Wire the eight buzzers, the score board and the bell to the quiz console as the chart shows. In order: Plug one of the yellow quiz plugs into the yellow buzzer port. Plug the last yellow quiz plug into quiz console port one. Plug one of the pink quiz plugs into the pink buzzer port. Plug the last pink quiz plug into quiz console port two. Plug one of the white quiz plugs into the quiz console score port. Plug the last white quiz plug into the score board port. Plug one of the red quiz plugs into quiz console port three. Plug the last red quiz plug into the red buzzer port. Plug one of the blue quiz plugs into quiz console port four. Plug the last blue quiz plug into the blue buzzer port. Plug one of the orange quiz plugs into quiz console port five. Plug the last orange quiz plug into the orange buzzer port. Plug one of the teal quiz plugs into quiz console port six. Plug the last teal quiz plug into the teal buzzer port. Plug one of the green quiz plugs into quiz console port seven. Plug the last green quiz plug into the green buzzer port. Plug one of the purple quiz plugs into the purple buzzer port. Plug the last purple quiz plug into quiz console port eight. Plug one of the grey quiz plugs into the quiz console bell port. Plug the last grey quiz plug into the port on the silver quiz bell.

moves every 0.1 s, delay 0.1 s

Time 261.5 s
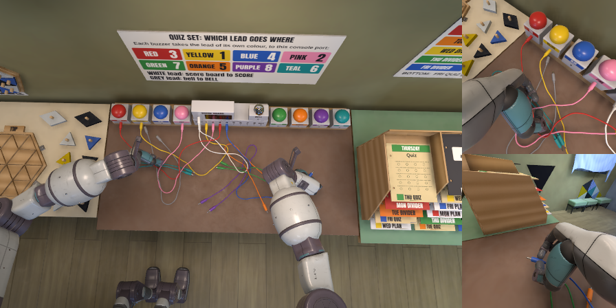C578 R587789285529590532574500433000t525542633i528568635m509556579e564702182 L430786303563578498570442459010t524464633i526420635m509446593e313746244

Rt501508497i501492496
Ri501492495
Rt501510496i501490495m500500499
hold
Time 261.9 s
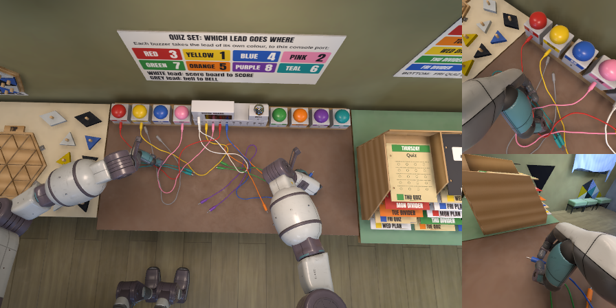C578 R587789285529590532574500433000t525543633i527567636m509556579e564702182 L430786303563578498570442459010t524464633i526420635m509446593e313746244

hold
R491499497500496500500 L490497500500501500500
R482498495500492500500 L478493500500503501500
R473496493500488500500 L463488500499504501500
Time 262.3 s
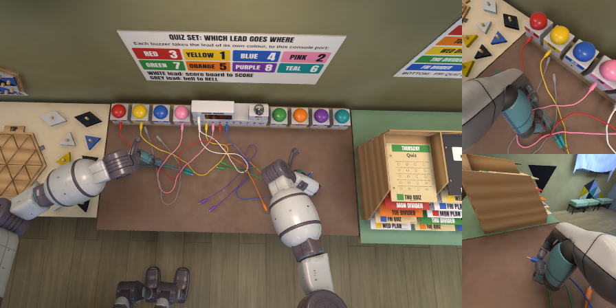C578 R582789284527590534579500439000t525543633i527567636m509556579e565701180 L424784303562578497570443457010t524464633i526420635m509446593e309745243

R468495492501486500500t501512495i502489493 L454485500499505501500e461485493
R466495491501485500500t502514494i503487492 L448486500499506502500e456483491
R466495491500485500500t502516492i503485490 L447487500499507502500e456483488
R467496492499485501500t503518491i504483489 L446492500498507502500e458486484
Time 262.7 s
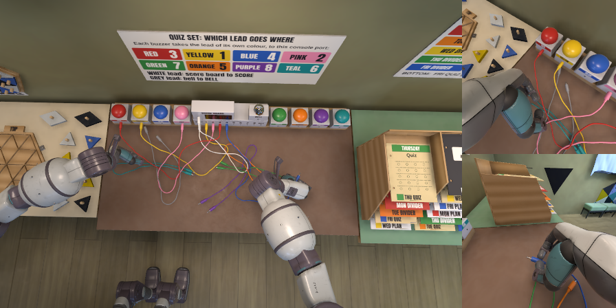C578 R568786281520590540590499456000t525543633i528567636m509556579e567699173 L403779303560579491567444452010t524464633i526420635m509446593e293739239

R467496493500485501500t503519490i504481488 L446497501498507502500e459486482
R467496492500485501500t503520489i504480487 L445505500499507503500e460488479
R466496492500485500500t502518490i504482488 L446510500499506503500e462489478
R467495493500485500500t503520489i505480486 L448512500499506502500
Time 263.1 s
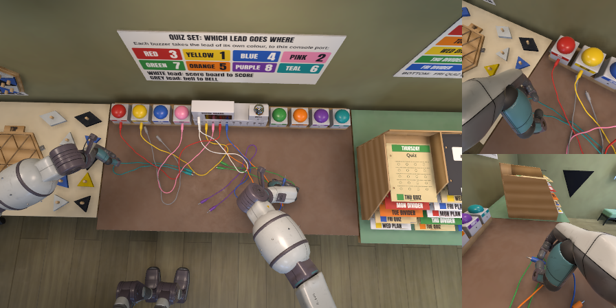C578 R556785278512590542596499474000t525543633i527567636m509556579e569696168 L384780302557581485565445447010t524464633i526420635m509446593e276734231

R467496493500485501500 L452514500499506502500
R467496492500485501500t503518490i504482488 L462512500499505502500
R467496492500485501500t502516491i503484489 L474508500
R467496493500485501500t502516492i503484490 L487504500
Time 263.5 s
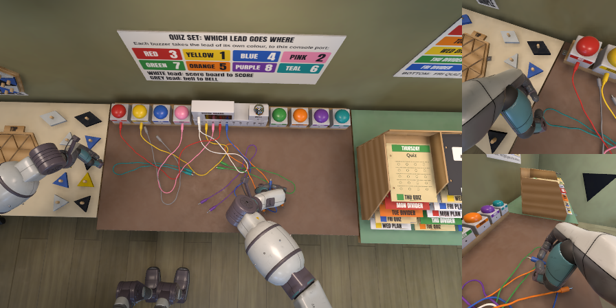C578 R540783274502590544600499497000t525543633i529567636m509556579e569695163 L367785302554582481563446444010t524464633i526420635m509446593e267732223

R468495494500485501500i503484489 L495502500500501500500
R467496494500485501500
R466497494500485501500
R465497496500484500500t502513494i502487492m500500499
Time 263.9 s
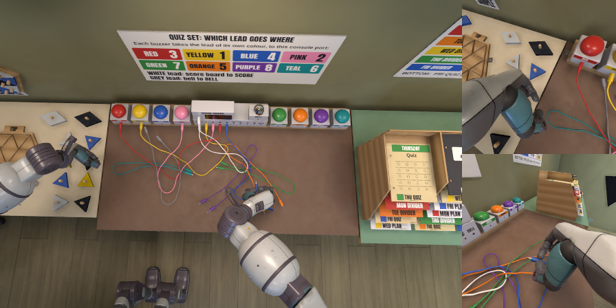C578 R526781272492590543598500518000t525543633i528567636m509556578e570694160 L367786302554582480562446443010t524464633i526420635m509446593e266732223

R465498497500485500500t502510495i502489493
R465499499500485501500e500498502
R465500500500485501500
R465499502501484501500m500500501
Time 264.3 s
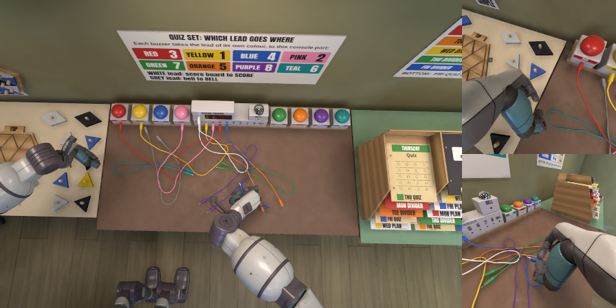C578 R511780271484590541592499538000t525543633i527567636m509556578e570694161 L367785302554582480562446443010t524464633i526420635m509446593e266732223

R464501501500485501500i502490494
R464500502500485501500t502512495i503489493
R463499503500485500500t501511495i502489493
R465500503500485500500
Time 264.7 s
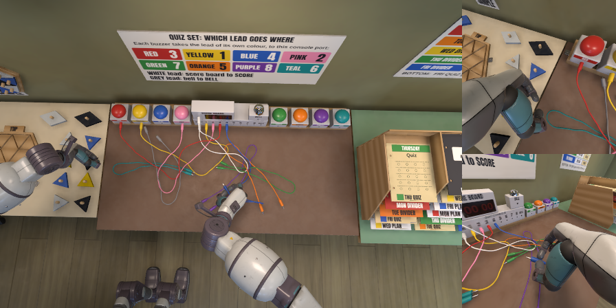C578 R498780271477590537584499555000t526543633i529567636m509556579e569696164 L367786302554582480562446443010t524464633i526420635m509446593e266732223

R464500503500485501500t501510495i500490493
R464501502500485501500e498503512
R464500502500485501500t502512494i503487492
R463500503500484501500i503488493
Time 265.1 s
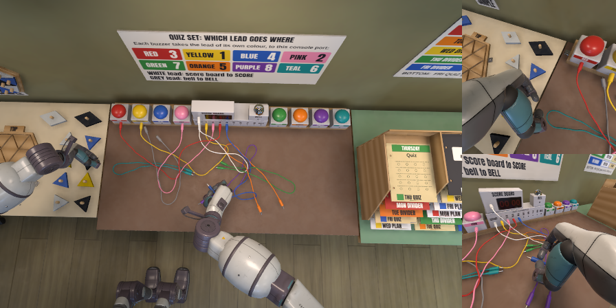C578 R481780272468590530568500573000t525543633i527567636m509556579e568698170 L367786302554582480562446443010t524464633i526420635m509446593e266732223

R463500503500485501500i503487492
R463500504500485500500t502514493i502485490
R462500506500486500500
R462499513500490500500t502510496i500489493m500500499e490510529
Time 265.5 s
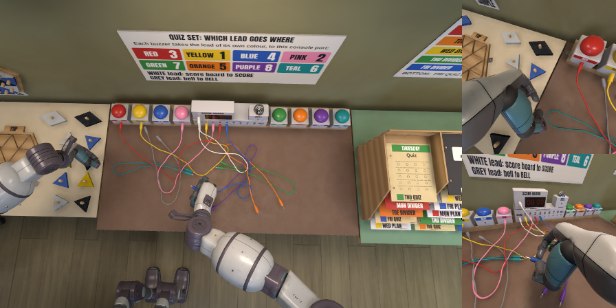C578 R466780274463590523552499585000t525543633i529567636m509556579e566702177 L367786302554582480562446443010t524464633i526420635m509446593e266732223

R463500519500494501500t502509496i501490494e486512536
R464499525e483513541
R466502527i499489493e479515543
R468499530501502500500i500490493m500500501
